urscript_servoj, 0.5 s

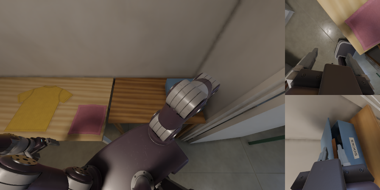R joints 83 18 84 99 -4 -86 65, 114 -520 156, 17 -89 -43, -46 31 -83, 33. L joints 34 32 15 114 2 19 -31, 347 377 183, 0 -1 -100, 7 -100 1, 94. Torso joints 789. Base. Head -33 58. Camera -2 -38 870, 44 -29 -85, -54 -84 0
servoj([1.4538, 0.3139, 1.4579, 1.7336, -0.0643, -1.4931, 1.1359]) # right
rq_move(165) # right
servoj([0.5888, 0.5549, 0.2603, 1.9921, 0.0273, 0.3394, -0.5446]) # left
rq_move(0) # left
set_torso([0.789])
set_base([0.000, 0.000, 0.0000])
set_head([-0.5754, 1.0116])

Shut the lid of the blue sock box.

servoj([1.4562, 0.4967, 1.4316, 1.6500, -0.0559, -1.5820, 1.1362]) # right
servoj([0.5887, 0.5457, 0.2562, 1.9957, 0.0250, 0.3489, -0.5422]) # left
set_torso([0.785])
